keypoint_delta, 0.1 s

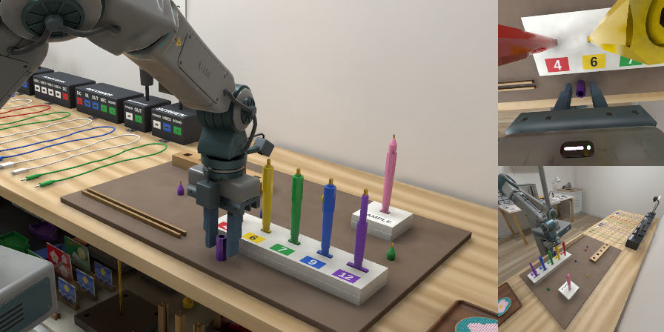R -29 441 837, -1 100 0, 77 0 -64, 34. Camera 1281, 1 35 94, 100 -3 0

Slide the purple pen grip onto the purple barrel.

R500500501525500478473500522
